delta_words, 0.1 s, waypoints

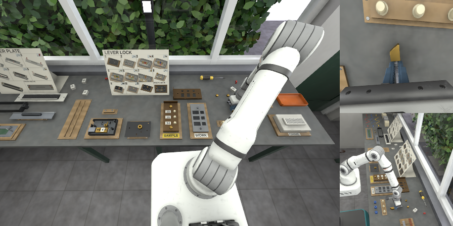R 425 728 506, 0 100 1, -99 0 -16, 8. Base. Camera 742, 0 84 54, 100 0 0

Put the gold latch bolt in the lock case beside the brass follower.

R up 9 tipaway 0 close 8 B500500500
